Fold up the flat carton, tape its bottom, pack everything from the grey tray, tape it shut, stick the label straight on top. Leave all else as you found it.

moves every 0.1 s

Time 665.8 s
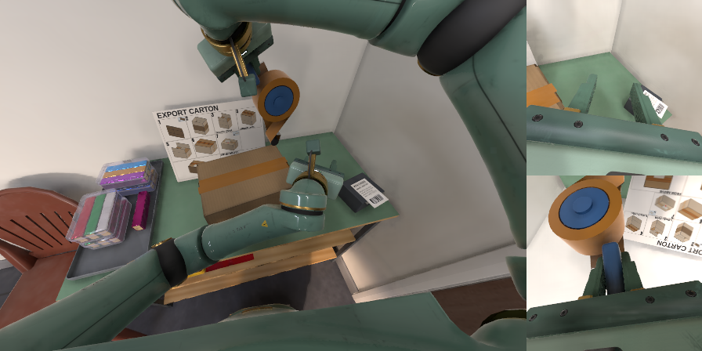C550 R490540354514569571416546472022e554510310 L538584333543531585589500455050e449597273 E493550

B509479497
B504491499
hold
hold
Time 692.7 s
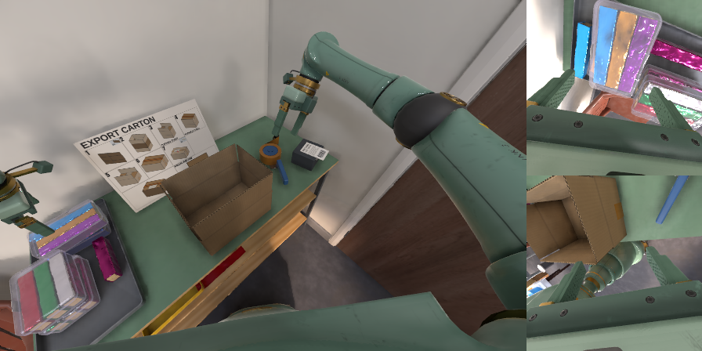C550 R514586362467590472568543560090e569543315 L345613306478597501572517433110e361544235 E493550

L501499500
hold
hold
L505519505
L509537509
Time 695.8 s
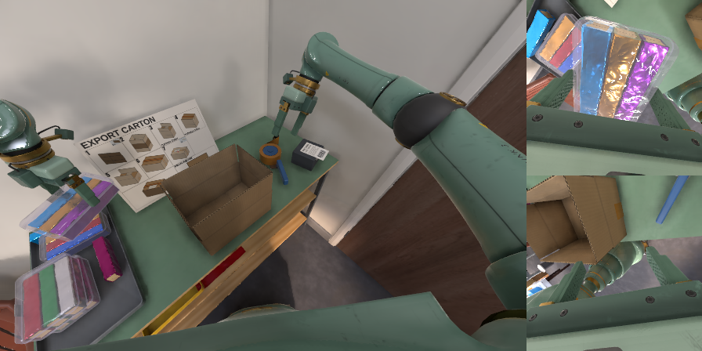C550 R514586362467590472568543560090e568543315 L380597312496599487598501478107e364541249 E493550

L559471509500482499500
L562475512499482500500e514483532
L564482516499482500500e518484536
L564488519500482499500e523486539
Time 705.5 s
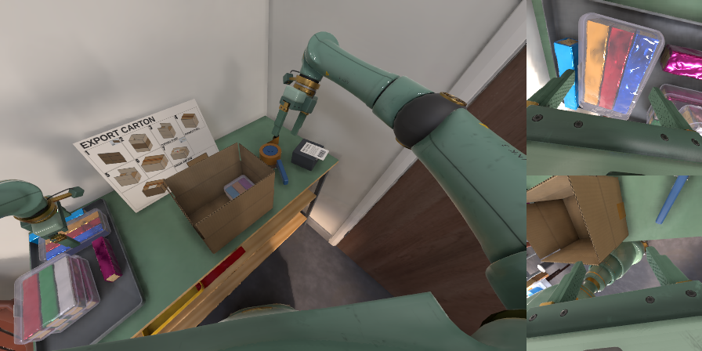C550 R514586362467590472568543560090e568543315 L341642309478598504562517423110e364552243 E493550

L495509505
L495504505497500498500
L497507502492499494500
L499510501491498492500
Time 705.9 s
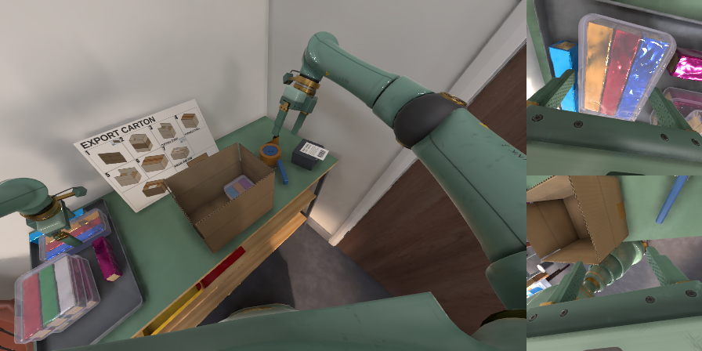C550 R514586362467590472568543560090e568543315 L339645310484599497564508423110e366555250 E493550

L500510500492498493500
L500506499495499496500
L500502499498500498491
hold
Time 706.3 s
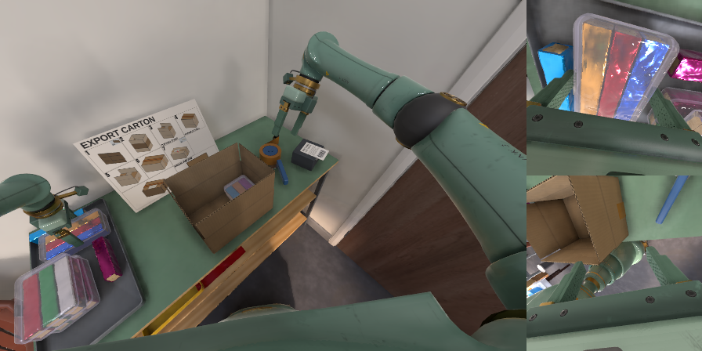C550 R514586362467590472568543560090e568543315 L339647310490599491565500424107e370559256 E493550

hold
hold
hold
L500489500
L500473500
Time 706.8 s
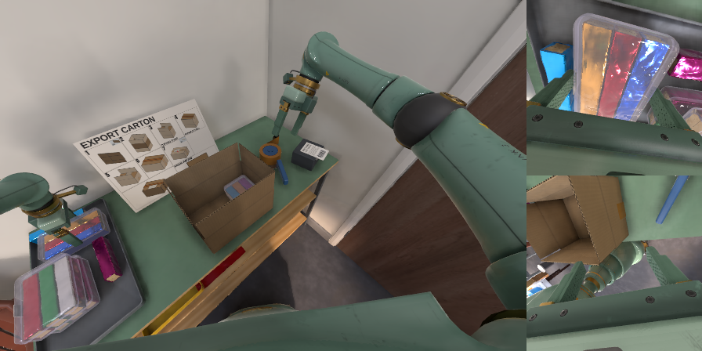C550 R514586362467590472568543560090e569543315 L339644310489599491565500424107e370558256 E493550

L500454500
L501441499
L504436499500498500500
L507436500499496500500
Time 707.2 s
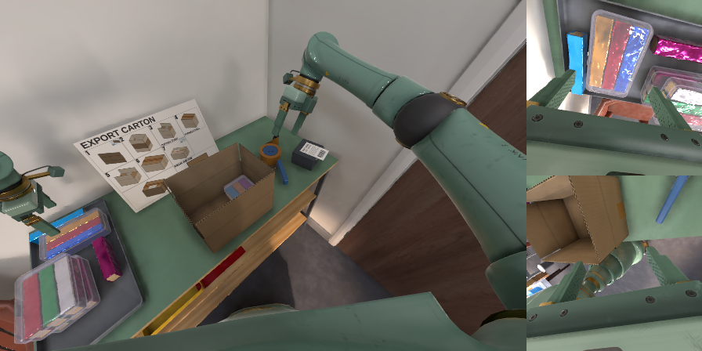C550 R514586362467590472568543560090e568543315 L340621311489599492566501425100e364548248 E493550

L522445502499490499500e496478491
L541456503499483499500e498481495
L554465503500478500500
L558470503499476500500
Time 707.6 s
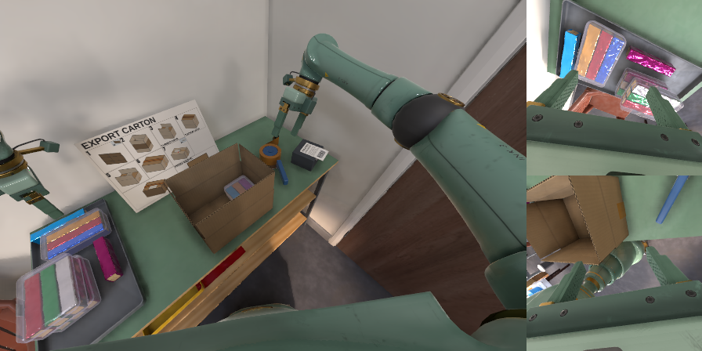C550 R514587363467590472568543560090e568543315 L357604312491599490582501443101e363541246 E493550

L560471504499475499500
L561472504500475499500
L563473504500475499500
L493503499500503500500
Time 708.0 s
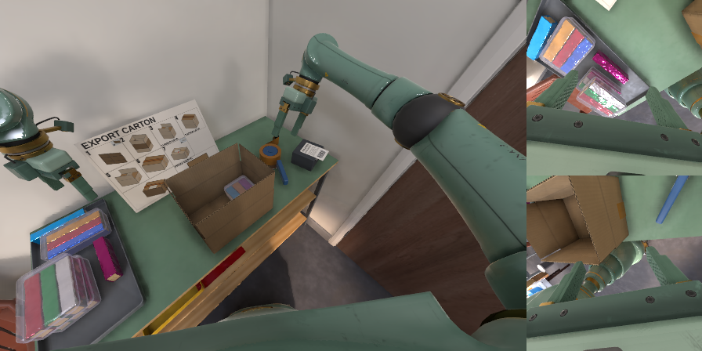C550 R514587363467590472568543560090e568543315 L380593314495599488596501471101e364537250 E493550

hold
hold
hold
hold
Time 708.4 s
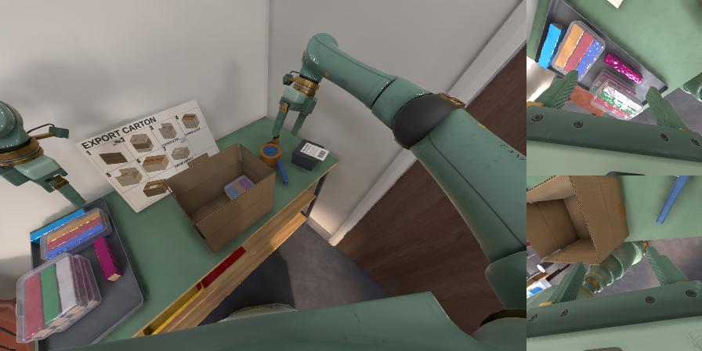C550 R514587363467590472568543560090e568543315 L370597313493599488592501460101e363539248 E493550

L484508496501506502509
L463518491502512503500
L449526488503515504500
L446529488503517505500
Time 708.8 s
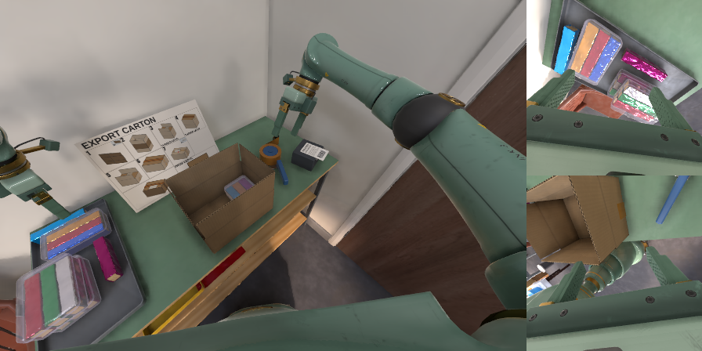C550 R514587363467590472568543560090e568543315 L355605310488599493584506445110e362541243 E493550

L450536489504519506500
L456542490504520506500
L468545493504518506500
L481541496503514505500
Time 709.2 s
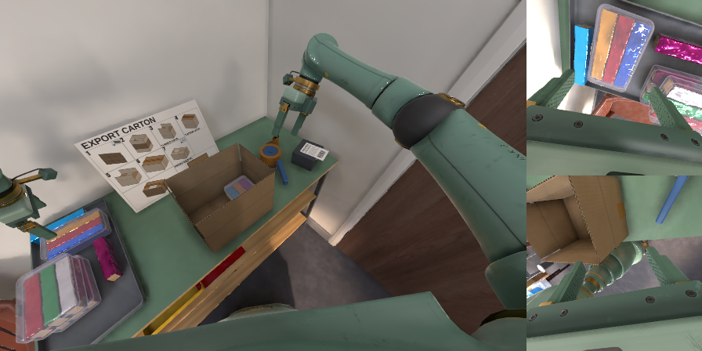C550 R514587363467590472568543560090e568543315 L340622307480598502566515426110e362546238 E493550

L492526498502509503500
hold
hold
hold
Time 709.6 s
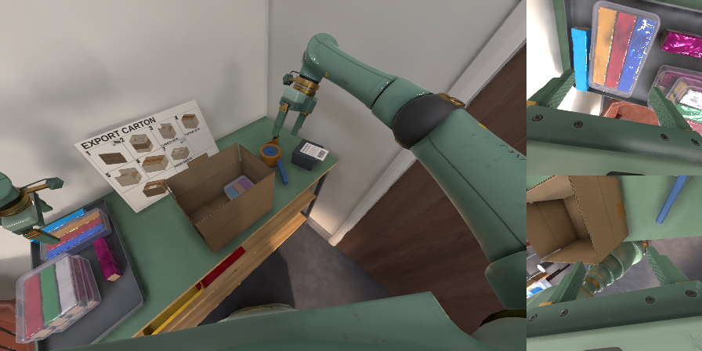C550 R514587363467590472568543560090e568543315 L338627307478598504562517423110e361547238 E493550

hold
hold
L504519504e503504510
L506537508501500500500
L505540508
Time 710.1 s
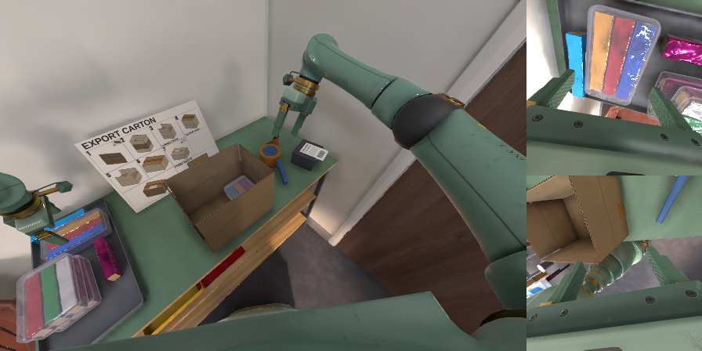C550 R514587363467590472568543560090e568543315 L339634309479598504562517423110e363550242 E493550

L502532504
L498518505
L495507506500500500500
L495504505496499497500
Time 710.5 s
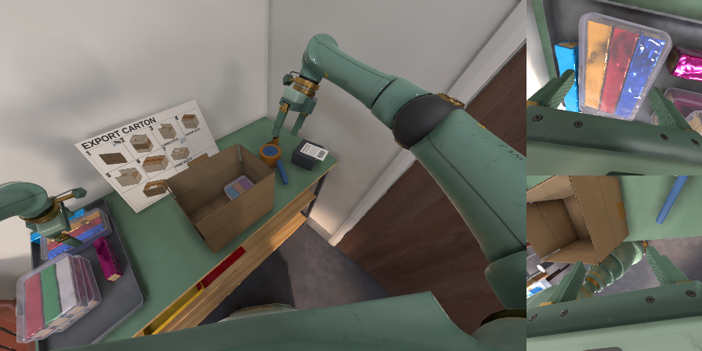C550 R514587363467590472568543560090e568543315 L339644311479598504562517423110e365554247 E493550

L497507502492498493500
L499510501491498492500
L500510499492499494500
L501506499496500497500
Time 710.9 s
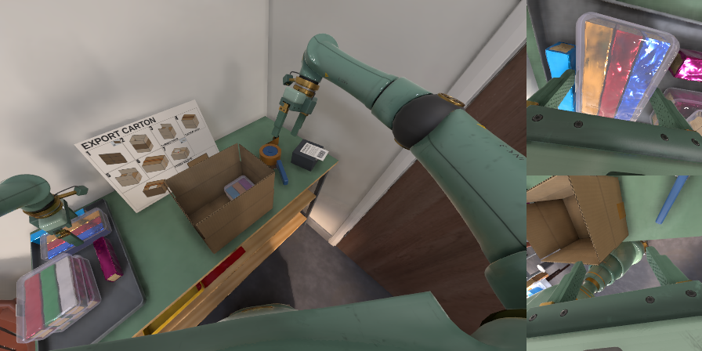C550 R514587363467590472568543560090e568543315 L338647311488599492565502424110e370559257 E493550

L501502499499500499490
hold
L500499500
hold
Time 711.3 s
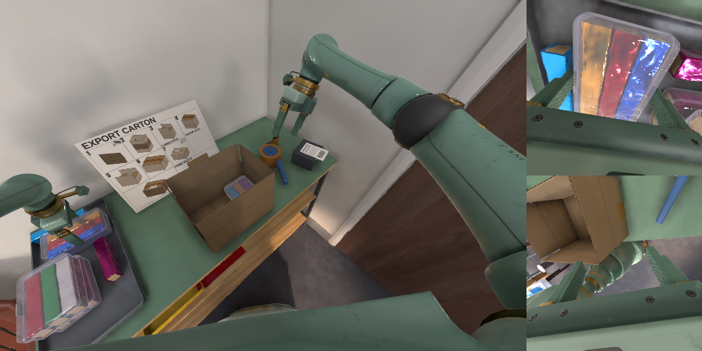C550 R514587363467590472568543560090e568543315 L338648311490599491565500424107e371560258 E493550

hold
hold
L500484500
L500466500
L499448499
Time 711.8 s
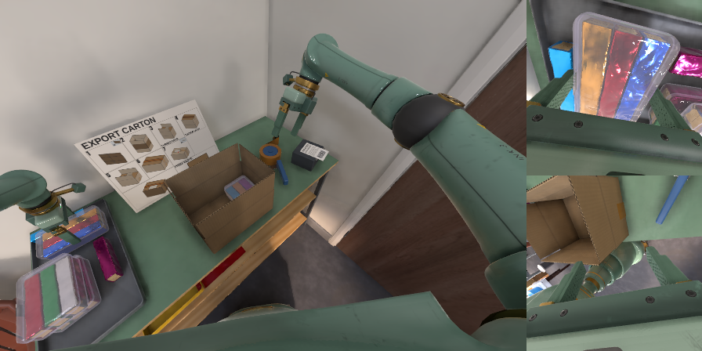C550 R514587363467590472568543560090e568543315 L338642311489599491564500423107e369557255 E493550

L501438499500499500500
L504435500500498500500
L511437500500495500500e491473488
L528446501500488499500
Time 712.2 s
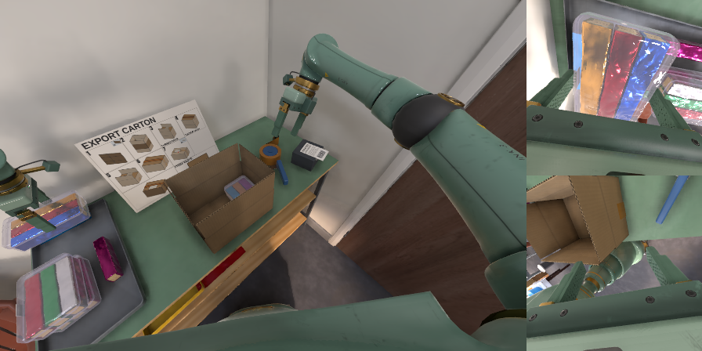C550 R514587363467590472568543560090e568543315 L340617311489599491567501426107e364545248 E493550

L546458502500481499500
L557465504500477500500
L560468504500476500500
L561470504500476499500
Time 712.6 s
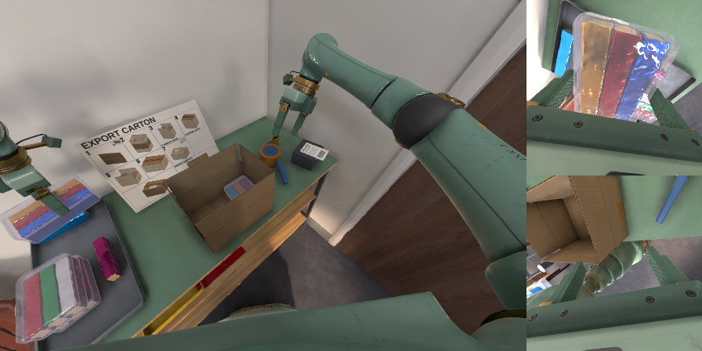C550 R514587363467590472568543560090e568543315 L361601313492599489586501449107e363540247 E493550

L561471504500475499500
L563473504500475499500
L563476505500475499500
L565480507500475499500e511484525
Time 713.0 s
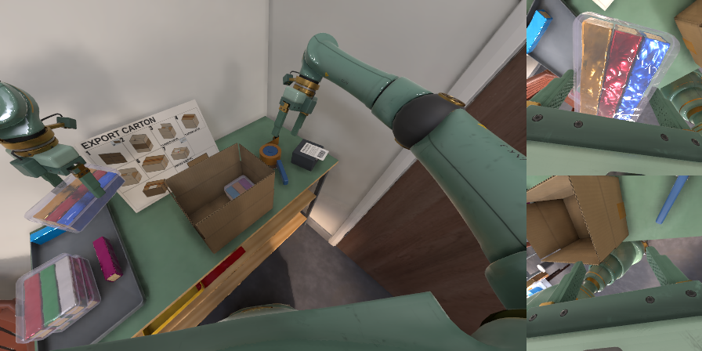C550 R514587363467590472568543560090e568543315 L386591314497599487598501483107e365535253 E493550

L566485508500475499500e514483528
L566490509500475499500e516485529
L567494510500475499500e520486532
L567498510500475499500
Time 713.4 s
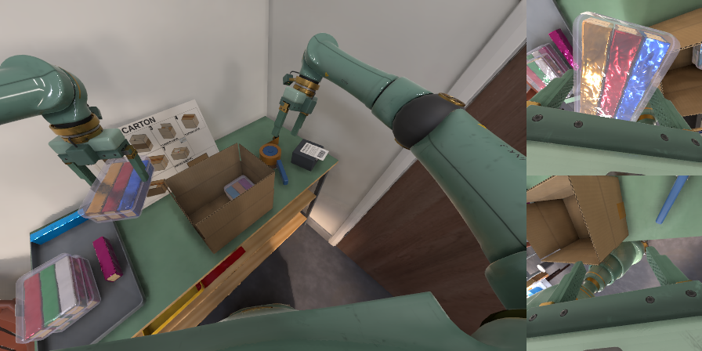C550 R514587363467590472568543560090e568543315 L413587318502599486598501518107e372529265 E493550

L568499511500475499500
L567500511500475499500
L565500511501476499500
L559500510501478499500
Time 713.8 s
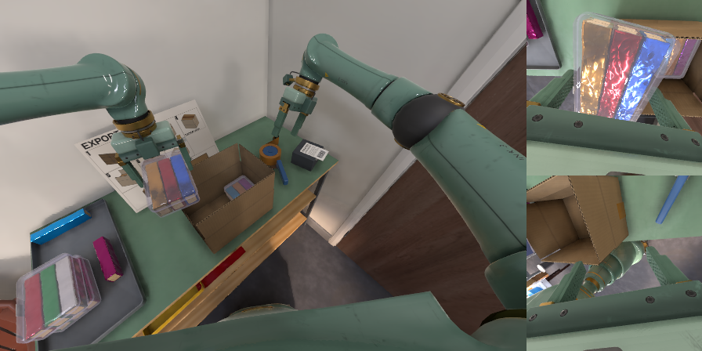C550 R514587363467590472568543560090e568543315 L440588322506599488586501552107e385525279 E493550

L549500508501482499500
L530499504500489499500
hold
L502498499
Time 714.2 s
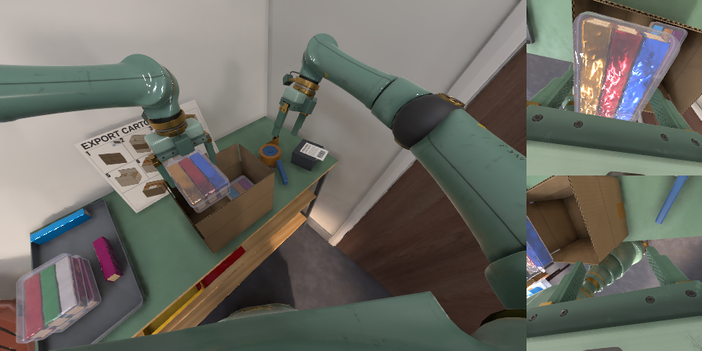C550 R514587363467590472568543560090e568543315 L453588325509599489576501566107e393523285 E493550

hold
L501501500
L503517501500499500500
L505536501
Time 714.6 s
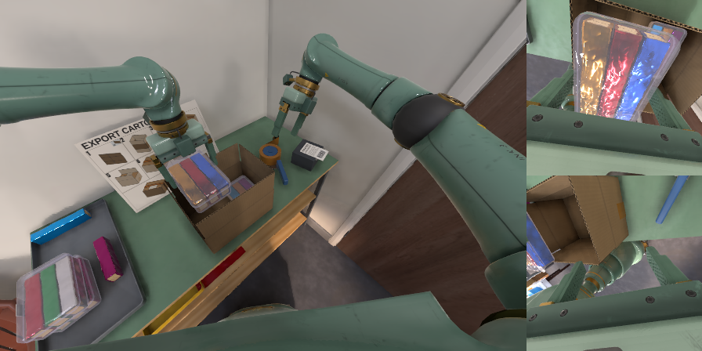C550 R514587363467590472568543560090e568543315 L454591325509599489575500566107e393524286 E493550

L504550500
L502555500
L500558499
L500557499
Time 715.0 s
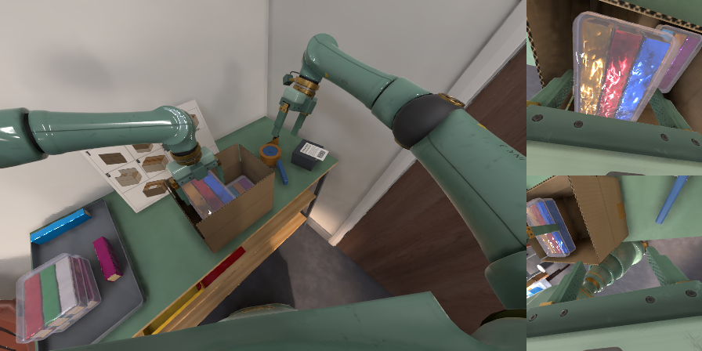C550 R514587363467590472568543560090e568543315 L455613325509599489575500566107e395538289 E493550

L499558499
L500557499
L500551499
L500543499
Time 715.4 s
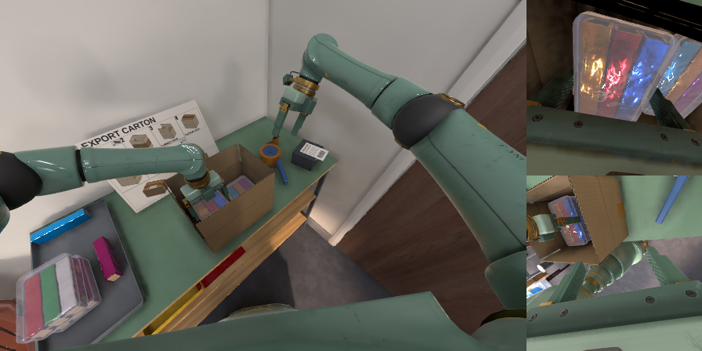C550 R514587363467590472568543560090e568543315 L455637325509599489575501566107e399552290 E493550

L500532499
L499524499
L500512500
hold
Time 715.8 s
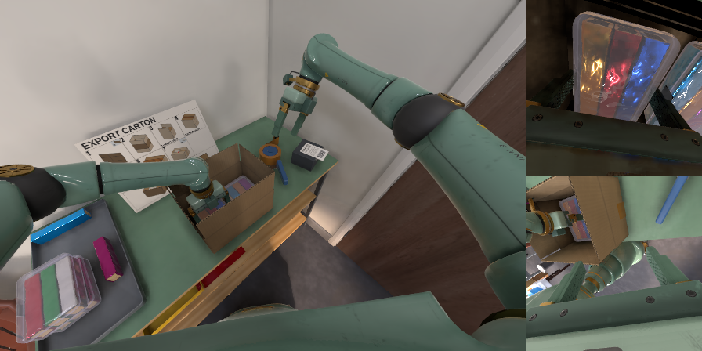C550 R514587363467590472568543560090e568543315 L455647325509599489575500566107e401559290 E493550

L500502499
hold
L500503499501500500514
hold
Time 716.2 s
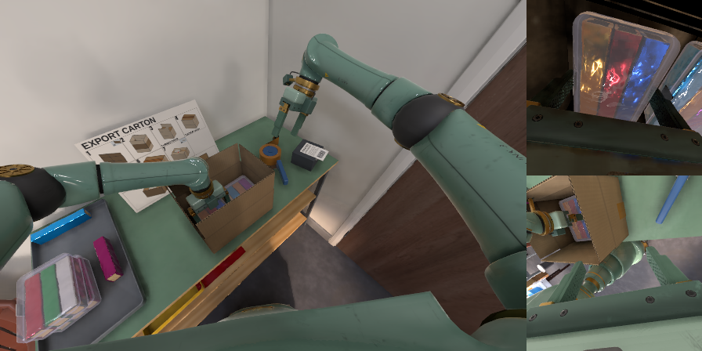C550 R514587363467590472568543560090e568543315 L455647325509599489575500566110e401559289 E493550

L500500499500500501500
L501494499495500503500
L503490498490501506500
L503488498487503508500
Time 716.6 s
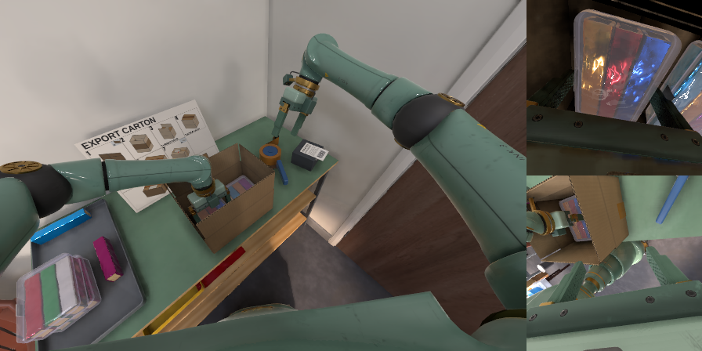C550 R514587363467590472568543560090e568543315 L455646325505598483575508566110e405558292 E493550

L502488497487503509490
L498491495491502507500
L494496493496501504478
L490500491
